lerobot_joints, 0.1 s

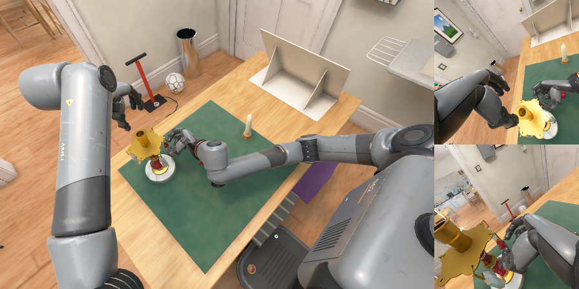R joints 39 11 -53 91 -14 -73 142, 648 100 149, 58 64 -51, 67 -73 -15, 7, tips 17 30 108, 25 63 109, 6 44 74, -13 40 66. L joints 82 59 -52 82 101 -74 -13, 673 152 340, 1 0 -100, -58 81 -1, 57, tips 17 -10 123, 27 -83 125, 6 -83 124, -13 -40 67. Torso joints 671. Camera 240 243 762, 39 -37 -84, -72 -70 -3
{"right_j1.pos": 39.4, "right_j2.pos": 10.8, "right_j3.pos": -53.4, "right_j4.pos": 91.5, "right_j5.pos": -14.4, "right_j6.pos": -72.7, "right_j7.pos": 142.2, "right_grip.pos": 8, "right_thumb_x.pos": 17.4, "right_thumb_y.pos": 29.7, "right_thumb_z.pos": 107.6, "right_index_x.pos": 25.4, "right_index_y.pos": 63.1, "right_index_z.pos": 108.7, "right_middle_x.pos": 5.6, "right_middle_y.pos": 43.6, "right_middle_z.pos": 74.5, "right_ring_x.pos": -13.1, "right_ring_y.pos": 40.1, "right_ring_z.pos": 66.4, "left_j1.pos": 81.9, "left_j2.pos": 59.0, "left_j3.pos": -51.6, "left_j4.pos": 81.6, "left_j5.pos": 101.0, "left_j6.pos": -74.3, "left_j7.pos": -13.0, "left_grip.pos": 59, "left_thumb_x.pos": 17.1, "left_thumb_y.pos": -10.1, "left_thumb_z.pos": 123.4, "left_index_x.pos": 26.9, "left_index_y.pos": -83.3, "left_index_z.pos": 124.9, "left_middle_x.pos": 5.6, "left_middle_y.pos": -83.1, "left_middle_z.pos": 124.5, "left_ring_x.pos": -13.1, "left_ring_y.pos": -40.1, "left_ring_z.pos": 66.7, "t1.pos": 670.7}

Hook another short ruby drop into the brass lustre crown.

{"right_j1.pos": 39.2, "right_j2.pos": 11.0, "right_j3.pos": -53.3, "right_j4.pos": 91.7, "right_j5.pos": -14.1, "right_j6.pos": -72.2, "right_j7.pos": 141.8, "right_grip.pos": 2, "right_thumb_x.pos": 17.8, "right_thumb_y.pos": 32.2, "right_thumb_z.pos": 107.6, "right_index_x.pos": 25.4, "right_index_y.pos": 58.1, "right_index_z.pos": 108.7, "right_middle_x.pos": 5.6, "right_middle_y.pos": 43.7, "right_middle_z.pos": 74.6, "right_ring_x.pos": -13.2, "right_ring_y.pos": 40.1, "right_ring_z.pos": 66.5, "left_j1.pos": 82.0, "left_j2.pos": 59.0, "left_j3.pos": -51.6, "left_j4.pos": 81.6, "left_j5.pos": 100.9, "left_j6.pos": -74.3, "left_j7.pos": -13.0, "left_grip.pos": 59, "left_thumb_x.pos": 16.9, "left_thumb_y.pos": -9.9, "left_thumb_z.pos": 123.5, "left_index_x.pos": 26.7, "left_index_y.pos": -83.8, "left_index_z.pos": 124.4, "left_middle_x.pos": 5.6, "left_middle_y.pos": -83.5, "left_middle_z.pos": 124.6, "left_ring_x.pos": -13.1, "left_ring_y.pos": -40.1, "left_ring_z.pos": 66.9, "t1.pos": 670.7}
